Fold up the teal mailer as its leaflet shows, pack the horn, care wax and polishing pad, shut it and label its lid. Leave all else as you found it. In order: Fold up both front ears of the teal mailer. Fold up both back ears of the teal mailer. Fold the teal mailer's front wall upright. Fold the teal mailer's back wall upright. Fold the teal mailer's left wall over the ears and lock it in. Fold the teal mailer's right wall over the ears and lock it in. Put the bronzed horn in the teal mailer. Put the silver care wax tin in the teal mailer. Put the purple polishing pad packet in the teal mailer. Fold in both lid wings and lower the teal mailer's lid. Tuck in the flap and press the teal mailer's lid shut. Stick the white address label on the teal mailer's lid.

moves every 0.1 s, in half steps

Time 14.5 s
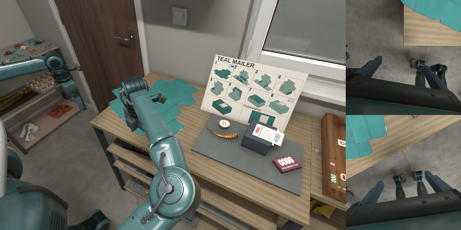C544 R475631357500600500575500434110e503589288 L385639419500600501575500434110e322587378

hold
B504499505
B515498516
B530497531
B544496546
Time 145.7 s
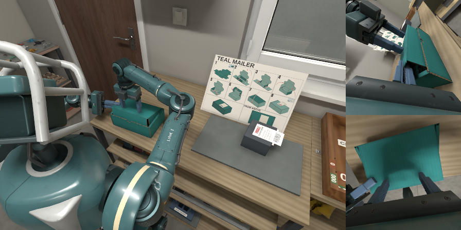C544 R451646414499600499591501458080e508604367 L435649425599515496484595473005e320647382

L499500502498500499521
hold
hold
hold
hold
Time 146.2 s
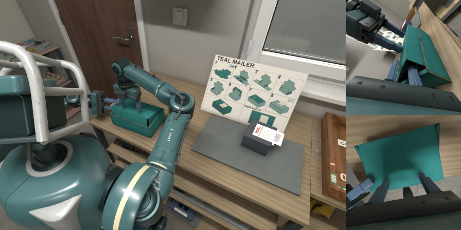C544 R451646414499600499591501458080e508604367 L435649425599515496484595473026e320647382

hold
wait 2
L495500502
L479498504499500502500
L463496509e485496482
L447494514e485506473
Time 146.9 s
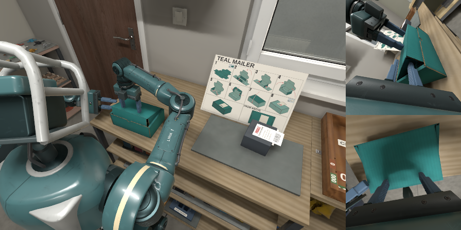C544 R451646414499600499591501458080e508604367 L429648426599516496484595472026e318647380

R500504500 L446494515494498506500e480488478
R499512497 L466494511484490525500e476444498
R497522494 L486494508475482541500
R498530492 L491492509472478546500
R498538492 L489492508470476545500
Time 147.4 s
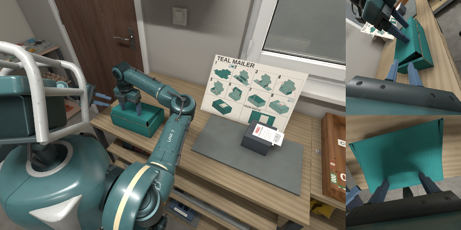C544 R450651413499600499591501458080e509606367 L422646429590544504463579452026e314634380

R498540495 L489494508469476547500
R499538497 L491494509471476548500
R501530498 L491494511471476548500
R500520500 L493496508469476547500
R500510500 L493496505469478547500
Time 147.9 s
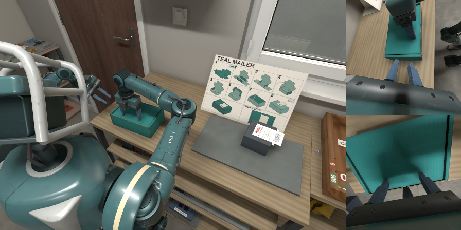C544 R450657412499600500591501458080e510610367 L419645431564577505450546427026e325634394

L493494505471478548500e569480561
L491492504471478548500e571468558
L491490500473478544500e567466549
L494490499477482537500e551464535
L497492498484488528500e537470523
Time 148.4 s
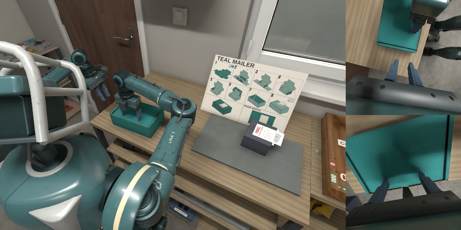C544 R450657412499600500591501458080e510610367 L417642432526596491457503410026e342626408

L498496499492494514500e519486511
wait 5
L500500500
hold
L500502500
L500502500
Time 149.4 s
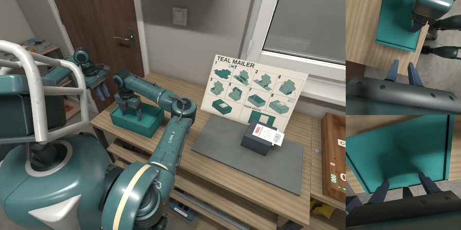C544 R450657412499600500591501458080e510610367 L417642431523597489458500409026e344625409

hold
R504498500500500500460
R512468500500500500460
R531438499499500502460
R566424496500500500466
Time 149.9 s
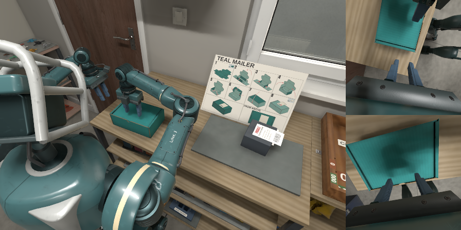C544 R453651412499600499591501458060e512607366 L417642431523597489458500409026e344625409

R598434493501500503500
R616454489505502512500e597490442
R621472488510502524500e610510426
R622480490515502531500e610526415
R619486491517502535500
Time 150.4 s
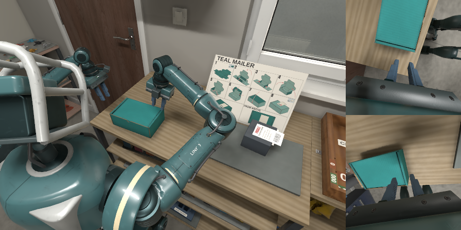C544 R486639409480598509588521458035e537607350 L417642431523597489458500409026e344625409

R620490489517502535500
R623492489515504534500
R622490490515504534500
R620490489517502535500
R620492489517502535500
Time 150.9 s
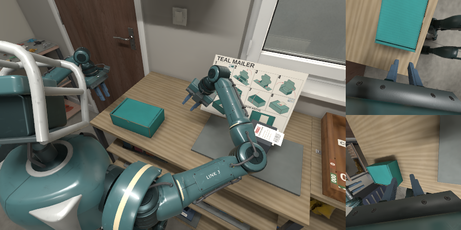C544 R520636406450583524574555462035e554618326 L417642431523597489458500409026e344625409

R623492489515502531500e519514449
R626492488507502516500
R622492486
R599494487
R569496491
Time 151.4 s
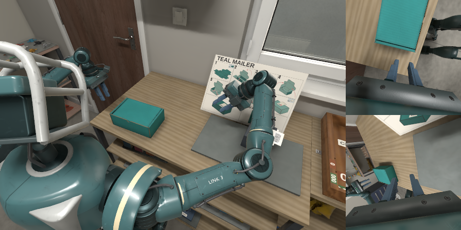C544 R551634403442576529567565464035e556618320 L417642431523597489458500409026e344625409

R534498496
hold
R497502501500500500500
hold
hold
hold
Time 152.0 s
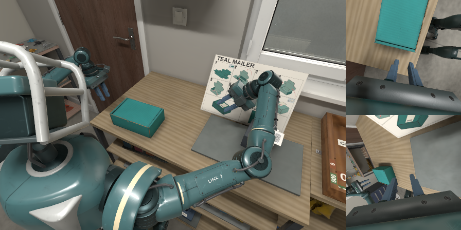C544 R553634402442576529567565464035e556618322 L417642431523597489458500409026e344625409

B500496499
B500491498
B500486497
B499482495
B499478494
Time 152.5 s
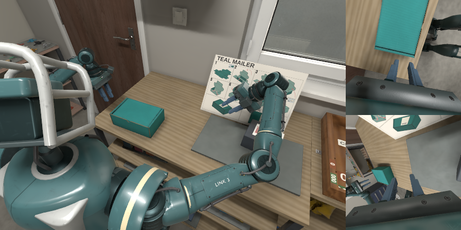C544 R559634399442576530567565463035e561618318 L423642429523597489457500410026e350625408

B499474493
B499470493
B499468492
B499466491
B499464490
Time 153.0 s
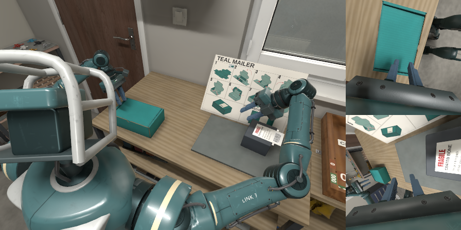C544 R574634389443576531566565462035e576618307 L439642423522597488455500411026e368625403

B499463490
B499463491
B499464491
B499465491
B499466491
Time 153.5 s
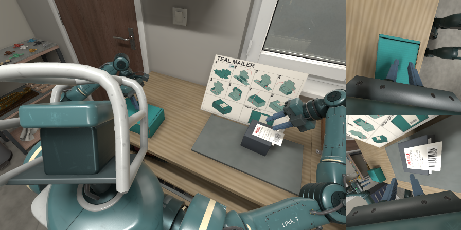C544 R597634374444576533564565459035e594618293 L464642413522597488451500413026e390625396

B499469492
B499472493
B499475494
B499479495
B500484496
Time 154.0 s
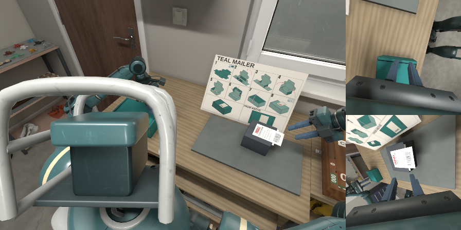C544 R612634363445576535563565458035e607618283 L480642406521597487449500414026e405625391

B500489497
B500494498
hold
hold
hold
